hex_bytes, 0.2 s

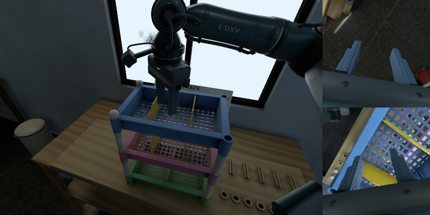R 13 240 334, 0 100 0, -50 0 87, 46. L -418 273 147, -1 100 1, 2 1 -100, 50. Base. Head -22 37. Camera 665, 0 60 80, 100 0 0

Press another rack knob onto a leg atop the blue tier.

5FB69A8167FB7F27D29498008008008008008008B2800800800800800
